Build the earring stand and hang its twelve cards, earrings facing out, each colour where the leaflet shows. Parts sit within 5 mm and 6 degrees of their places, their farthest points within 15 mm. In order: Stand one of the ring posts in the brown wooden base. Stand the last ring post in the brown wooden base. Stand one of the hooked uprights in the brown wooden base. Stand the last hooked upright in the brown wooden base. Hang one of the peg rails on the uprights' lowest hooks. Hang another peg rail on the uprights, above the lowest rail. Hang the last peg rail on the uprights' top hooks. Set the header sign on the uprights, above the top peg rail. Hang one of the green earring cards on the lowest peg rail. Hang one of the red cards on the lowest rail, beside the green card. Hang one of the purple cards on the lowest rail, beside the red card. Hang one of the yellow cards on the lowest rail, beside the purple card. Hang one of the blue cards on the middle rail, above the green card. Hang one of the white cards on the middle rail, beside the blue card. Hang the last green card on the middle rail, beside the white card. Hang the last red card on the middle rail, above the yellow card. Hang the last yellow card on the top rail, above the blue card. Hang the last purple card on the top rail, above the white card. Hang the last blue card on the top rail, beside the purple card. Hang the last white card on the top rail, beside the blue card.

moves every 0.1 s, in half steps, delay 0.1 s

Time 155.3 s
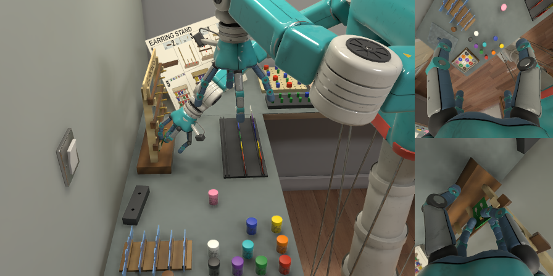C532 R464681531436577500424436511060t500442623i501500620m500516623r470500623e550616575 L511597435500600500490500600126t500573623i573500623m500427623r427500623e548559375

Ri499500499m500508500
Rm500510501
Rm500511502
Rm500513502
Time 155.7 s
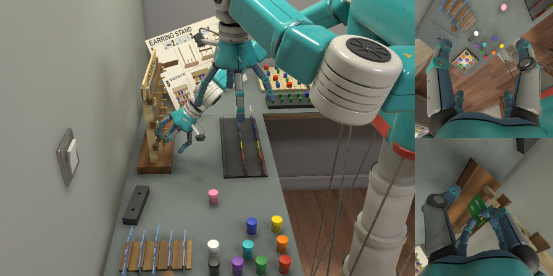C532 R464681531436577499424436511066t500442623i501500619m500522622r470500623e550616575 L511597435500600500490499600126t500573623i573500623m500427623r427500623e548559375

Rm500514503
Rm500514503
Rm500513503
Rm500499500
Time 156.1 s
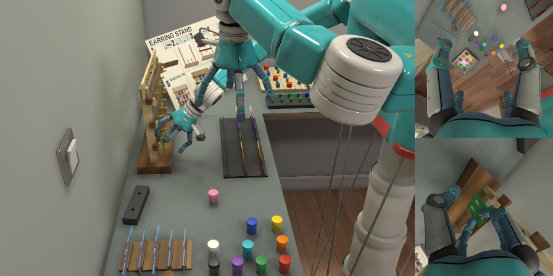C532 R464681531436577500424436511078t500442623i501500619m500534624r470500623e550616576 L511597435500600501490499600126t500573623i573500623m500427623r427500623e548559375

Rm500493499
Rm500491499
R500498498503502505500m500494499
R497498497506502511500
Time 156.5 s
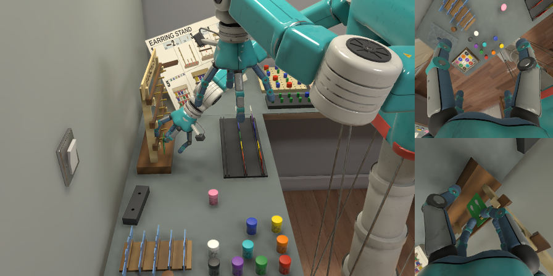C532 R464681531436577500424436511076t500442623i501500619m500532624r470500623e550616575 L511597435500600500490499600126t500573623i573500623m500427623r427500623e548559375

R499498496507502513500
R499496496507504513500
R497496497507504515500m500499500
R498496498507504515500
